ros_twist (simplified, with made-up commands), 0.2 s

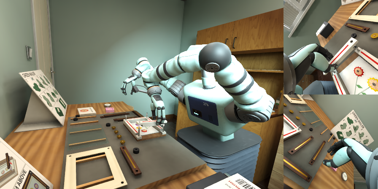R 487 -281 975, 0 0 -100, 100 0 0, 26, tips 13 20 104, 18 59 106, 3 59 105. L 476 40 910, 0 0 -100, 0 -100 0, 15, tips 12 -24 104, 17 -52 105, 3 -52 105. Base. Camera 783 514 1131, -43 -88 -19, -90 43 5

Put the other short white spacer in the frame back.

right_twist: {linear: {x: 0.000, y: 0.000, z: 0.000}, angular: {x: 0.00, y: 0.00, z: 0.00}}
right_gripper: {position: 0.026}
right_thumb: {thumb_x: 0.000, thumb_y: 0.000, thumb_z: 0.000}
right_index: {index_x: 0.000, index_y: 0.000, index_z: 0.000}
right_middle: {middle_x: 0.000, middle_y: 0.000, middle_z: 0.000}
left_twist: {linear: {x: -0.001, y: 0.001, z: 0.008}, angular: {x: 0.00, y: 0.00, z: 0.00}}
left_gripper: {position: 0.000}
left_thumb: {thumb_x: 0.000, thumb_y: 0.000, thumb_z: 0.000}
left_index: {index_x: 0.000, index_y: 0.000, index_z: 0.000}
left_middle: {middle_x: 0.000, middle_y: 0.000, middle_z: 0.000}
cmd_vel: {linear: {x: 0.000, y: 0.000}, angular: {z: 0.00}}
